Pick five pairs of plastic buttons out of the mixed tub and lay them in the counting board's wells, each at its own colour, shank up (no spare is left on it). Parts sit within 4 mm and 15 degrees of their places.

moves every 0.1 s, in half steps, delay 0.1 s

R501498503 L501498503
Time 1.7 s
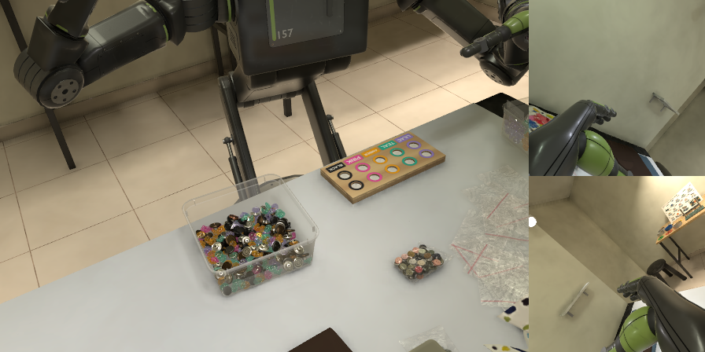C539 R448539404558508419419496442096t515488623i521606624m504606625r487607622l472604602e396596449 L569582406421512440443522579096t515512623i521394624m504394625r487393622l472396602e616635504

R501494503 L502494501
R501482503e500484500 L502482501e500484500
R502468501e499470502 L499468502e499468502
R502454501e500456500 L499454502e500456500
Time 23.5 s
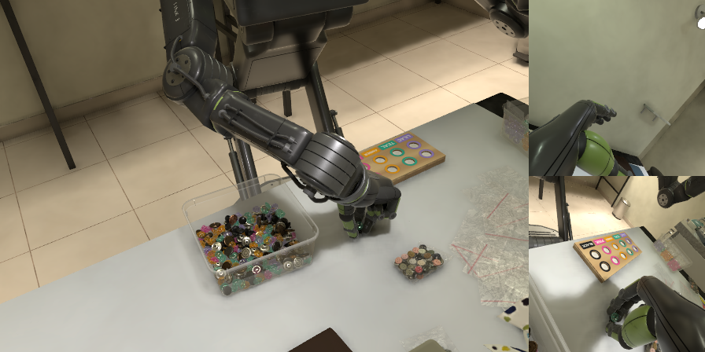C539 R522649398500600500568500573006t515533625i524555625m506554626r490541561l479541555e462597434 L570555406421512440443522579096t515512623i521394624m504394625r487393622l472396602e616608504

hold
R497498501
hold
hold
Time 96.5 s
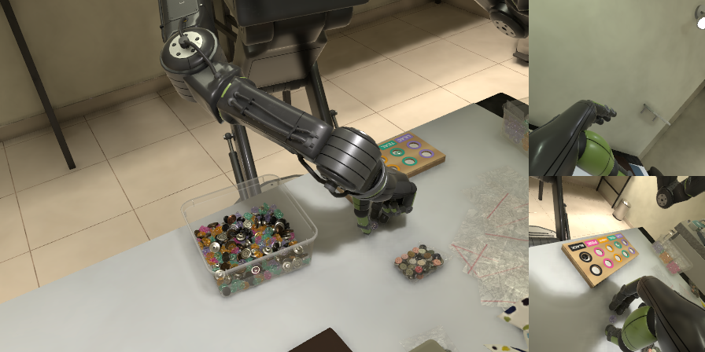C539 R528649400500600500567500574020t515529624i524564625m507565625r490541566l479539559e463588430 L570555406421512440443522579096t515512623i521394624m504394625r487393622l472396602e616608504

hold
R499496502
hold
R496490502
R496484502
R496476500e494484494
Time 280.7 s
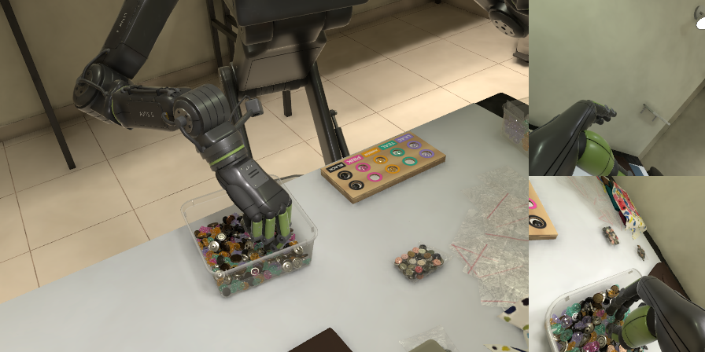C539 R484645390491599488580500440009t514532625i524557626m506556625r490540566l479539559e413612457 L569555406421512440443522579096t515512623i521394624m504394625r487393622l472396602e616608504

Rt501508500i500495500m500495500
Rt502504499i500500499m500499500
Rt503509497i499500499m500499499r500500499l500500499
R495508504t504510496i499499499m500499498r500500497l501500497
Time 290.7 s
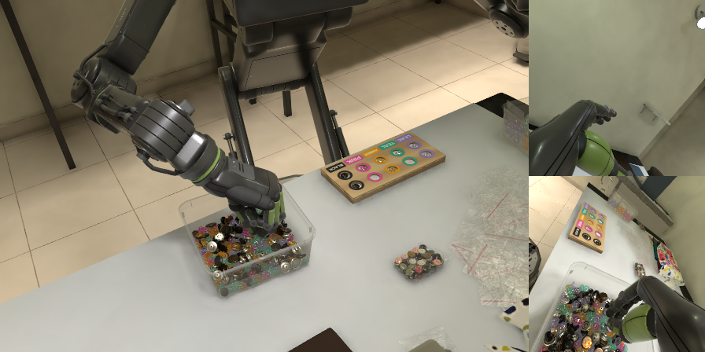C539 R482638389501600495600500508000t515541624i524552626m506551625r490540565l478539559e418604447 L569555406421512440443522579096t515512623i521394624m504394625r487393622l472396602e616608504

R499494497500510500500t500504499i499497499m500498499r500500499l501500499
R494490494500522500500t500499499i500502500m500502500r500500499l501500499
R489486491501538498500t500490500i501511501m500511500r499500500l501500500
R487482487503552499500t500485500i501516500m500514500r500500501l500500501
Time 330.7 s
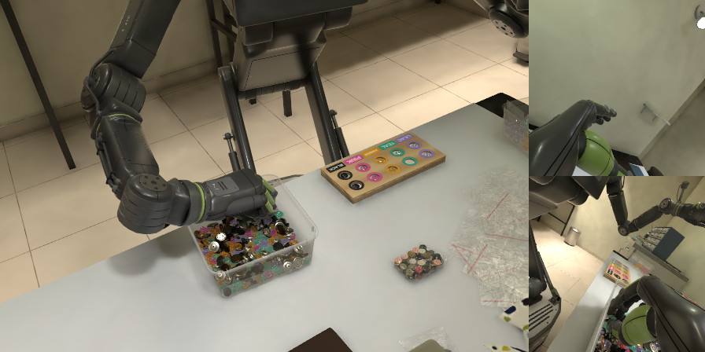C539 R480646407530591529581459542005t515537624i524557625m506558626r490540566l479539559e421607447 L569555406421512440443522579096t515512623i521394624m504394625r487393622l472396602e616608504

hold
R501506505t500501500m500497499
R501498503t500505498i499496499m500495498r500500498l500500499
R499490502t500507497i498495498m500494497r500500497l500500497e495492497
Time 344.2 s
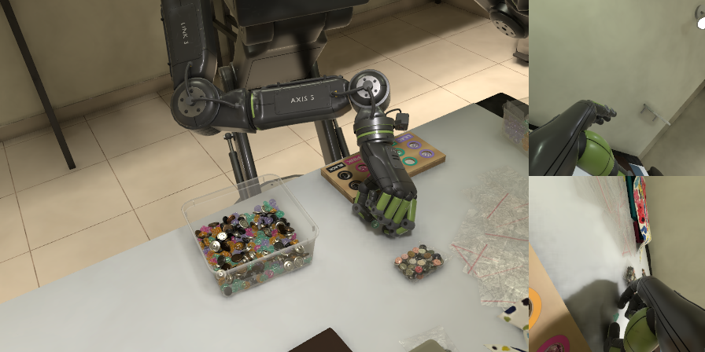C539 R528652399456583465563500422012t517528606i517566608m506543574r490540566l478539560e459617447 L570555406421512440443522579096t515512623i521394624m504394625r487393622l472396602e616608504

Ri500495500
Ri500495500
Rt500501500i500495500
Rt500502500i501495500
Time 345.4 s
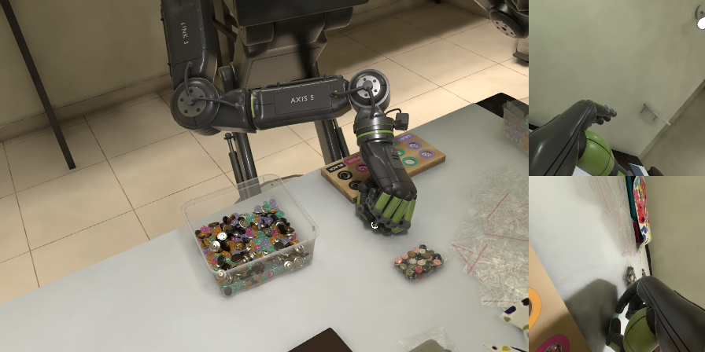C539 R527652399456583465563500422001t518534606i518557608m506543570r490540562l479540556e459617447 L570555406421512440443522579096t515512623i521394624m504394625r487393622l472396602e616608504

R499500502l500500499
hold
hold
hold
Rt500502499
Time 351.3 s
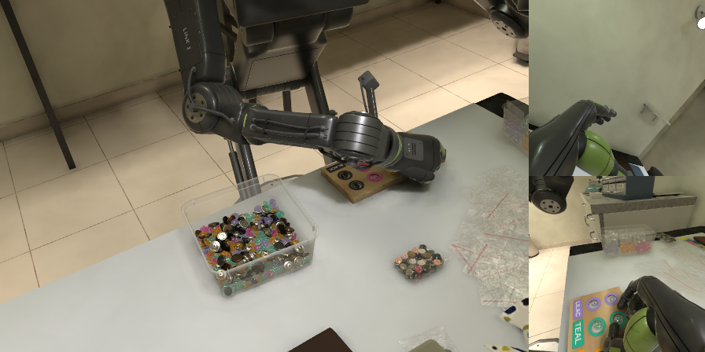C539 R551650438508579561599500488008t518529605i518562606m507544572r490540565l479539558e463621451 L570555406421512440443522579096t515512623i521394624m504394625r487393622l472396602e616608504

Rt500498502i499504502m500500502r500500502l500500502
R499494502r500500502l500500502
R499488502r500500502
R497482501496498500500m500500501r500500501l500499501
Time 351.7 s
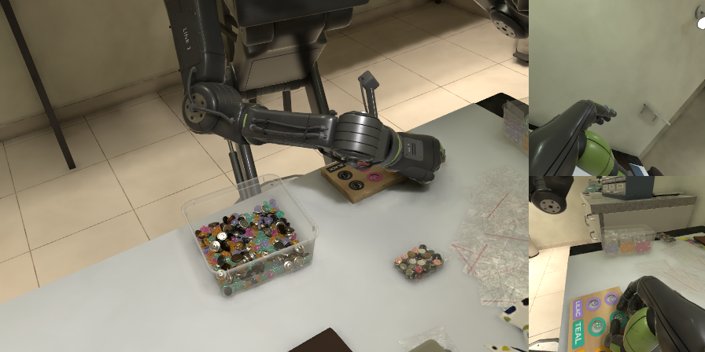C539 R551650438508579561599500488005t518532605i518562607m507544573r490540565l479540559e463621451 L570555406421512440443522579096t515512623i521394624m504394625r487393622l472396602e616608504

R495478501476488497500
R494476503453476498500r500500501
R491474504444472497500
R490476506442472496500
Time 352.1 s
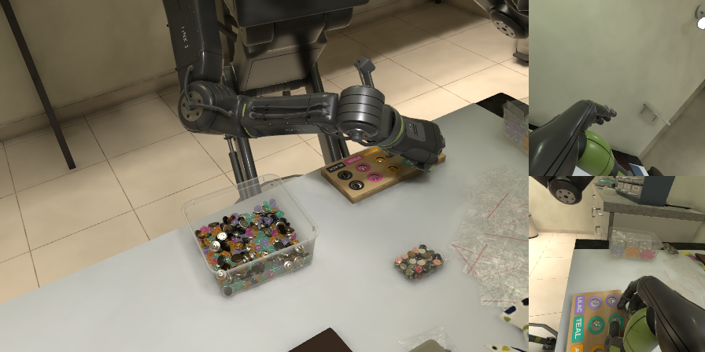C539 R551646437504589546600498497009t518530606i518564607m507544574r490540566l479539560e461619449 L570555406421512440443522579096t515512623i521394624m504394625r487393622l472396602e616608504

R491478504442472496500
R491478504445474498500
R494486503468484500500
R496494502488494500500
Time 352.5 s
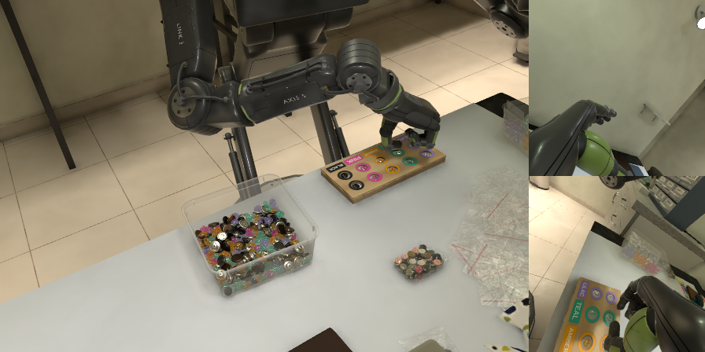C539 R549641436500600502598500520009t518530606i518564607m507544574r490540566l479539560e458616446 L570555406421512440443522579096t515512623i521394624m504394625r487393622l472396602e616608504

hold
R499498502
R497494501t499494500i499506500
R494480499t499489501i499511500
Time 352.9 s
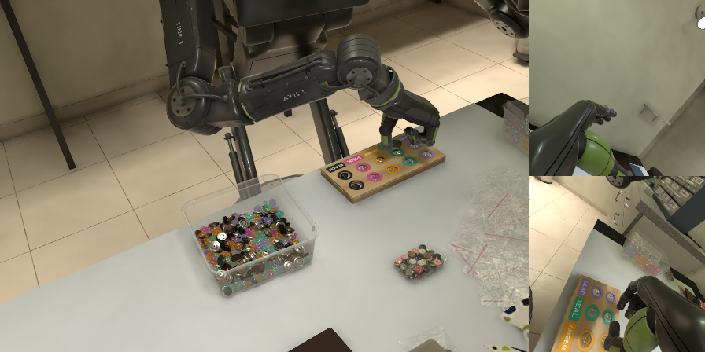C539 R549641436500600500598500521009t518530606i518564607m507544574r490540566l479539560e457615446 L570555406421512440443522579096t515512623i521394624m504394625r487393622l472396602e616608504

R487462495501502498500t499490501
R468446483500514493500t499494500
R447440471497528485500
R427444459498544476500
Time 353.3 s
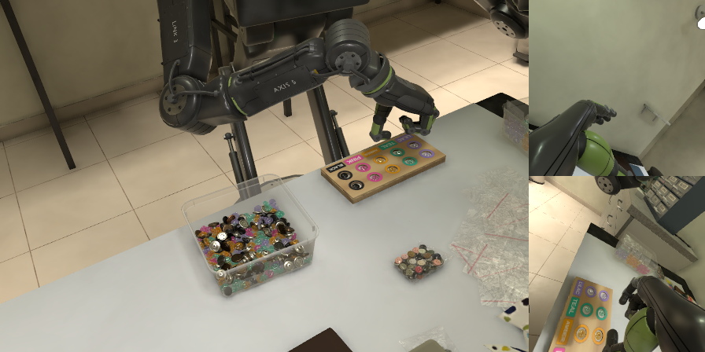C539 R544632433504600499599497514025t517519607i517575607m507544574r490540566l479539560e455614444 L570555406421512440443522579096t515512623i521394624m504394625r487393622l472396602e616608504

R413448451498554471500
R409452449497556470500
R415456452497554470500
R428464460498546476500
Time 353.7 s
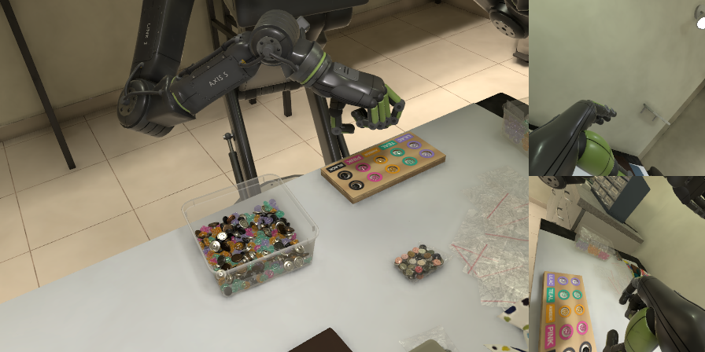C539 R527621422523597491594476476026t516518607i517575607m507544574r490540566l479539560e434617450 L569555406421512440443522579096t515512623i521394624m504394625r487393622l472396602e616608504

R450474471498534483500
R474486485498518492500
hold
R500498500
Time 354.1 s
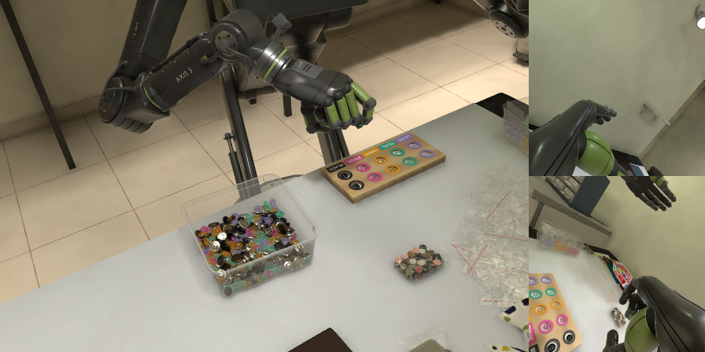C539 R517616417531594484584466457026t516518607i517575607m507544574r490540566l479539560e423619457 L569555406421512440443522579096t515512623i521394624m504394625r487393622l472396602e616608504

R500498500500500500500
hold
hold
hold
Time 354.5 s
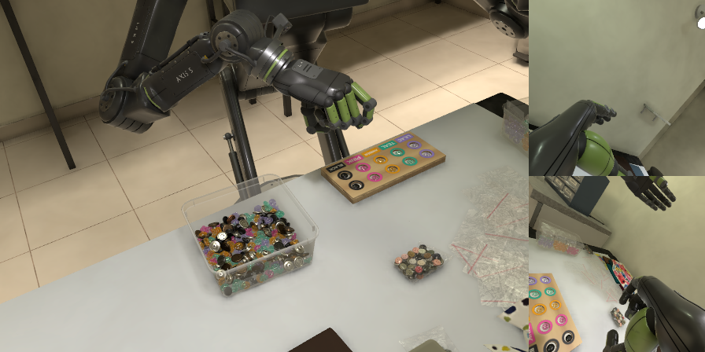C539 R518616416531594484584466457026t516518607i517575607m507544574r490540566l479539560e423619457 L570555406421512440443522579096t515512623i521394624m504394625r487393622l472396602e616608504

hold
hold
hold
hold
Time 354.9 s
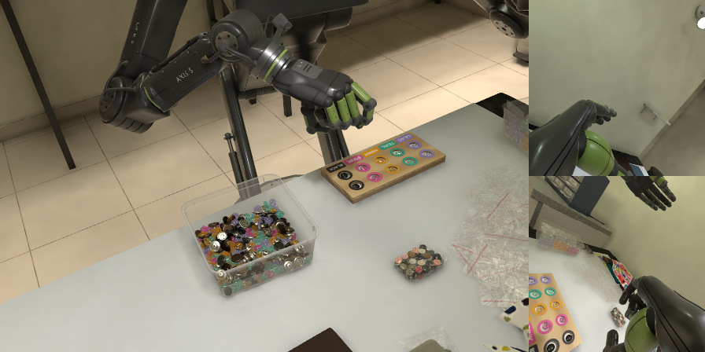C539 R518616417531594484584466457026t516518607i517575607m507544574r490540566l479539560e423619457 L569555406421512440443522579096t515512623i521394624m504394625r487393622l472396602e616608504

hold
hold
hold
hold
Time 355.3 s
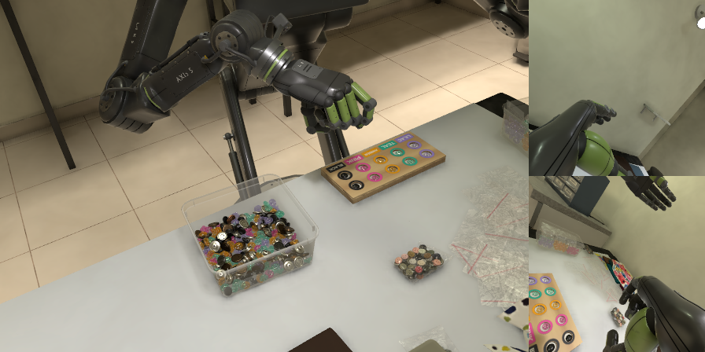C539 R518616417531594484584466457026t516518607i517575607m507544574r490540566l479539560e423619457 L569555406421512440443522579096t515512623i521394624m504394625r487393622l472396602e616608504

done
